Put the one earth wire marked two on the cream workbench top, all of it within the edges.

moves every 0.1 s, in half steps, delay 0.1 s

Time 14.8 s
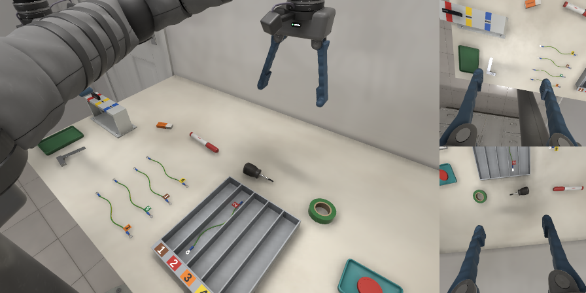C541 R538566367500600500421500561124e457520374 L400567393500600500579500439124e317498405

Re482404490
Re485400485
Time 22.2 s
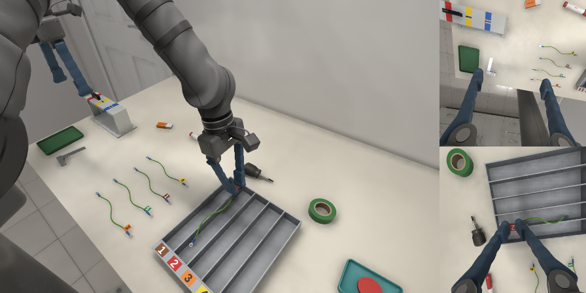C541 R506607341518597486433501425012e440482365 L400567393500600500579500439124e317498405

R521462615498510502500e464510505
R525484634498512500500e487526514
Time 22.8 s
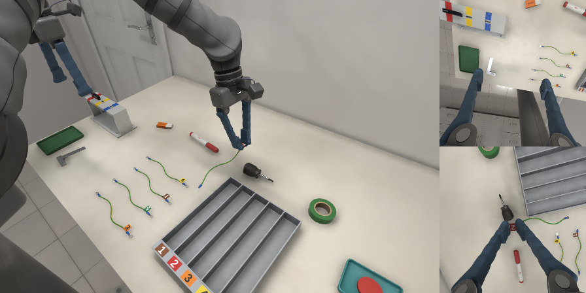C541 R513602373516597482426499432012e436491369 L400567393500600500579500439124e317498405

R522538619502508498500
R516568589502506498500
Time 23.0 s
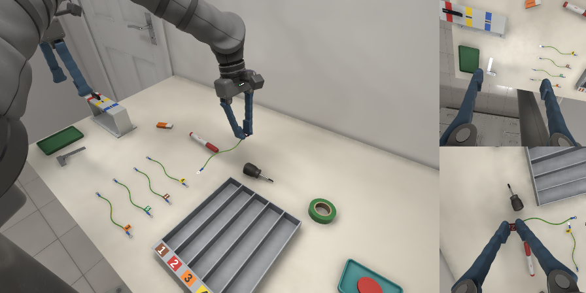C541 R515604384516597482425500434012e438497372 L400567393500600500579500439124e317498405

R509590553
R505598526
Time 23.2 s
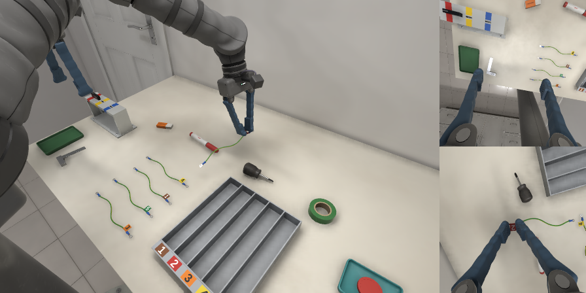C541 R516611390515597481423500436012e440504374 L400567393500600500579500439124e317498405

R502590509
R500578500
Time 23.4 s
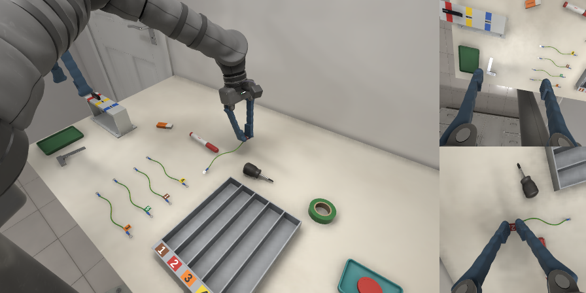C541 R516619391515597482423500436012e442510375 L400567393500600500579500439124e317498405

R500560500
R500544500
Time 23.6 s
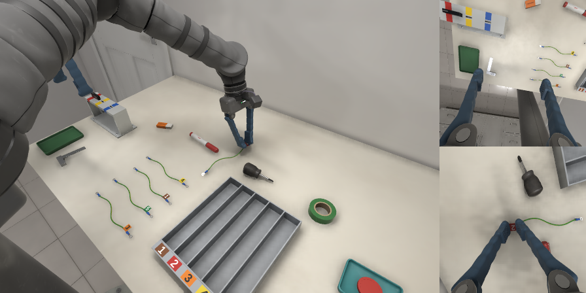C541 R516625391516597482423500436012e443514375 L400567393500600500579500439124e317498405

R500528500
hold
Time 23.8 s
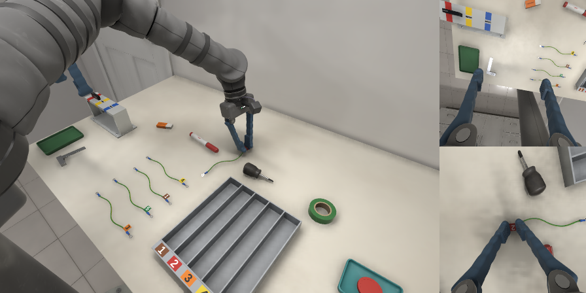C541 R516628391516597482424500436012e443516376 L400567393500600500579500439124e317498405

hold
hold
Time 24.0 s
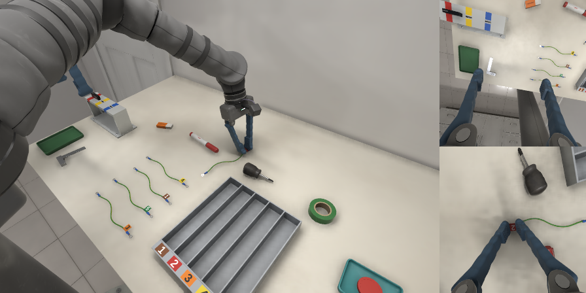C541 R516628391516597482424501436012e443516376 L400567393500600500579500439124e317498405

hold
R500500500500500500527
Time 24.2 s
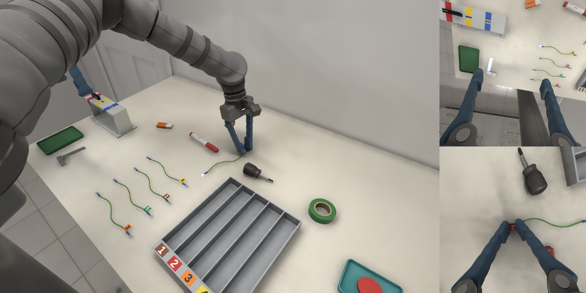C541 R516628391516597482424501436012e443516376 L400567393500600500579500439124e317498405

R500498500
hold
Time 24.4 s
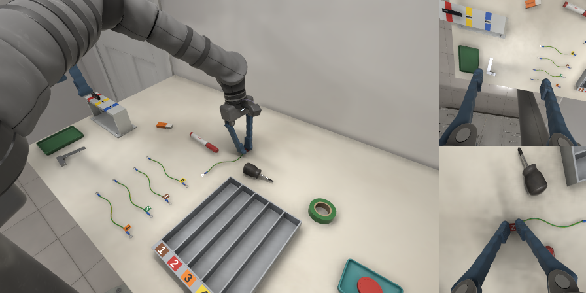C541 R516628391516597482424501436018e443516376 L400567393500600500579500439124e317498405

R500494500502500502500
R500482500504500503500
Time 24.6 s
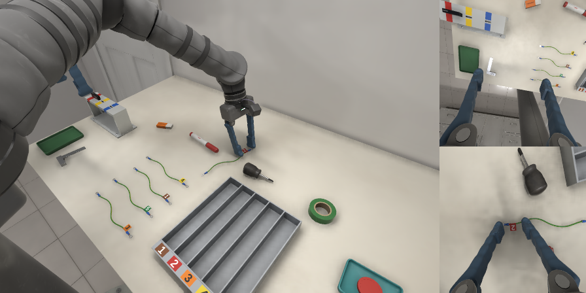C541 R516628391515597483424501436040e443516376 L400567393500600500579500439124e317498405

R500466500507500506500
R500440502511500508500
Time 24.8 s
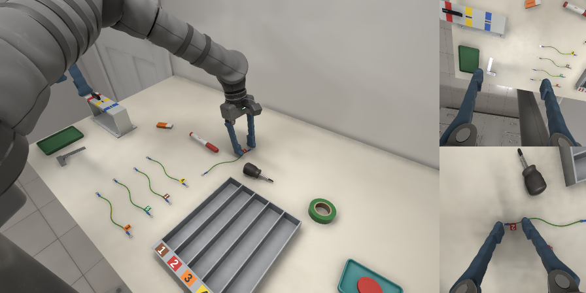C541 R516626391514598484424501436040e444513375 L400567393500600500579500439124e317498405

R498418502516500513500
R497400504519500516500
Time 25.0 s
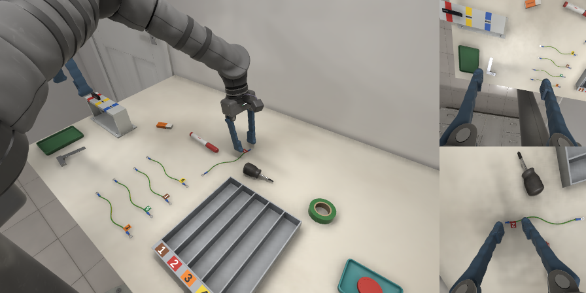C541 R516620391511599488424501436040e444507374 L400567393500600500579500439124e317498405

R497396504519500518500e531394468
R498406502517500516500
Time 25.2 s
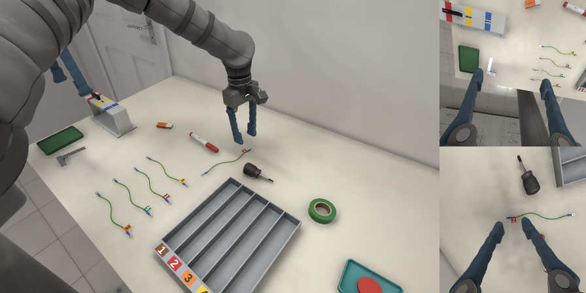C541 R515611391507600494424501436040e446498372 L400567393500600500579500439124e317498405

R500424502514500513500
R498454500508500510500
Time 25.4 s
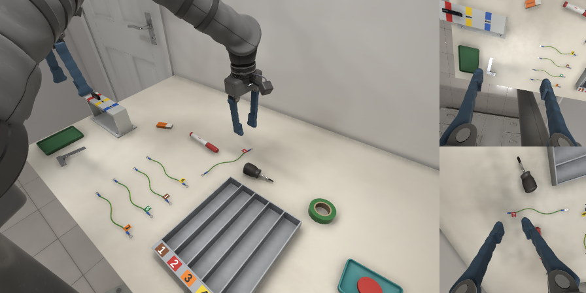C541 R515604391503600499423501436040e449491369 L400567393500600500579500439124e317498405

hold
hold
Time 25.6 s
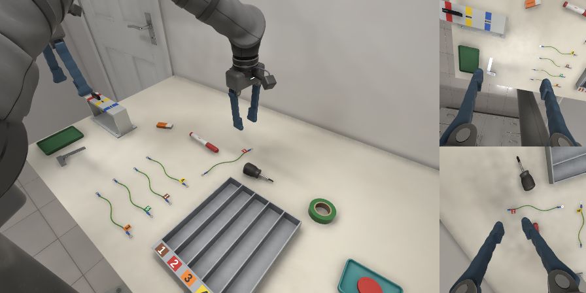C541 R515601391501600500424501436040e450489368 L400567393500600500579500439124e317498405

hold
hold
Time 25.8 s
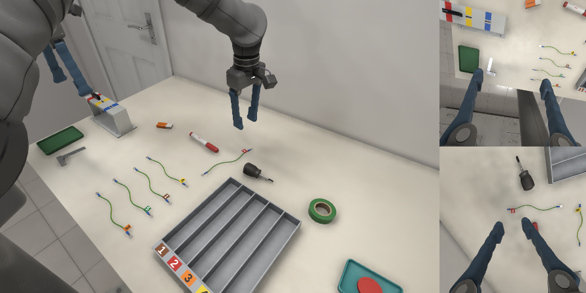C541 R515601391500600500424500436040e450489368 L400567393500600500579500439124e317498405

R500500500
hold
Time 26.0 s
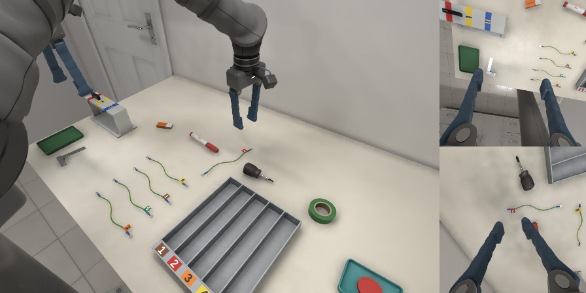C541 R515601391500600500424500436040e450489368 L400567393500600500579500439124e317498405

hold
hold
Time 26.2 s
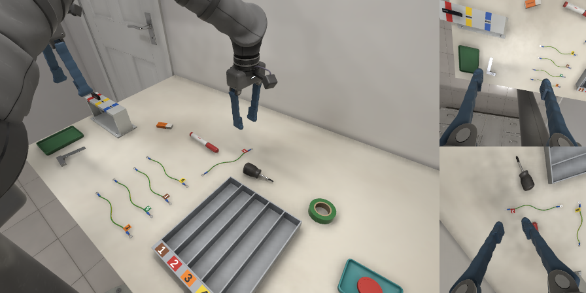C541 R515601391500600500424500436040e450489368 L400567393500600500579500439124e317498405

hold
hold
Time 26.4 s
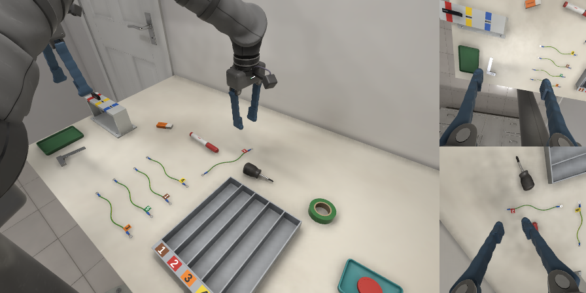C541 R515601391500600500424500436040e450489368 L400567393500600500579500439124e317498405

done
